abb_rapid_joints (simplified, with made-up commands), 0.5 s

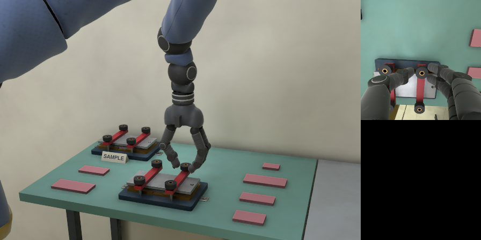R joints 118 12 -135 109 -46 14 -116, 703 -15 875, 1 0 -100, 47 -88 0, 31, tips 0 -27 176, 15 26 178, -15 26 178. Torso joints 666. Base. Camera -56 -875 1376, 62 72 -31, 75 -66 -2
MoveAbsJ [118.0,11.8,-134.5,109.3,-46.3,13.9,-115.7], v10, fine, tool0;
g_MoveTo 30.6;
Set_thumb [0.0,-27.3,176.2];
Set_index [15.2,25.8,177.7];
Set_middle [-15.2,25.8,177.9];
Set_torso [666.2];
Set_base [0.0,0.0,0.0];

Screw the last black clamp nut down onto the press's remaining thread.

MoveAbsJ [121.4,8.7,-139.9,109.9,-39.6,15.6,-157.5], v50, fine, tool0;
g_MoveTo 30.3;
Set_thumb [0.0,-26.5,176.1];
Set_index [15.2,25.1,177.6];
Set_middle [-15.2,25.9,177.8];
